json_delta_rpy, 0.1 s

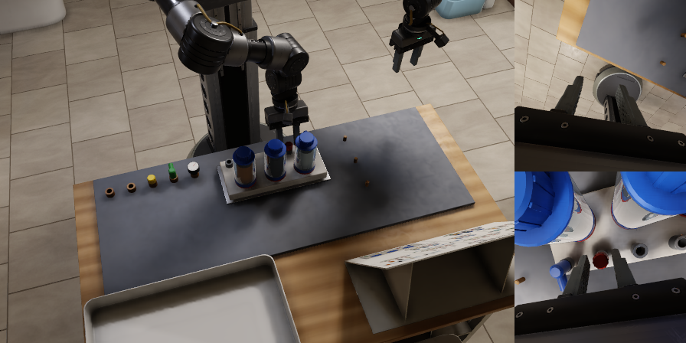R 487 -12 76, 31 -3 -95, -10 -100 0, 34. L 442 357 209, 0 0 -100, 10 -99 0, 50. Base. Camera 1322 -400 1200, -56 19 -81, 36 93 -3

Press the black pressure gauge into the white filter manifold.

{"right": {"position": {"x": 0.4, "y": 0.2, "z": 11.9}}}
